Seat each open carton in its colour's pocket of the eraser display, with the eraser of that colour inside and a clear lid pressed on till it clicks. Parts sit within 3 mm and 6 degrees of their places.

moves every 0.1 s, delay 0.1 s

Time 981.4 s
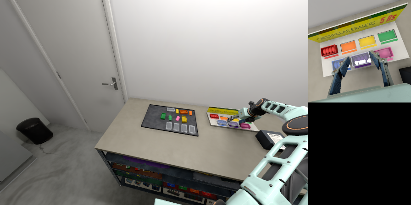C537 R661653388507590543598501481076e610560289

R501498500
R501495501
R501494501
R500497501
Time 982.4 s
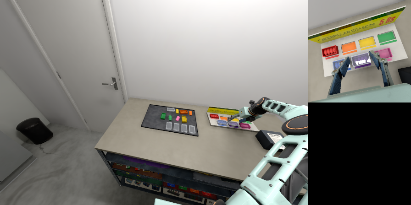C537 R662651388507590543598501481073e610559289

hold
hold
hold
R500501500
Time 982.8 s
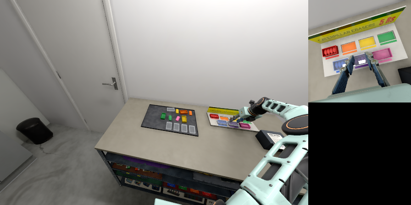C537 R662651388507590543598501481042e610559289

R500505500
R500509500
R500512500
R500515500
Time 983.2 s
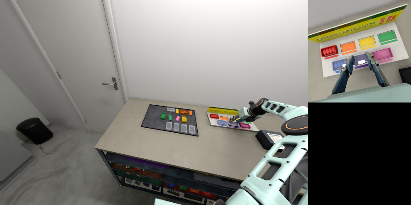C537 R662653389508590543598501481042e610560289

R500519500499500500500
R500520500
hold
R500519500
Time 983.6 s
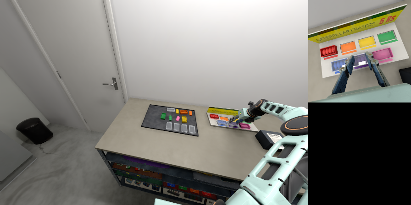C536 R662653389508589544598500480042e611561290

hold
hold
R500508500
R499499500
R499495500
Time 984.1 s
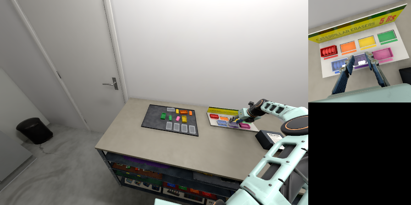C537 R662653388508590543598501481042e610560289

R499493500
R497490501500499500500
R492489502500497500534
R481490504500494500500
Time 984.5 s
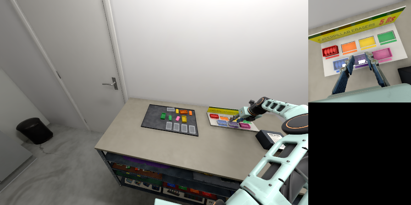C537 R661650388507590543598501482042e609557289

R468491506500490500500e497488494
R454494509500486500500e496488495
R443498510500483500500
R436500511500480500500
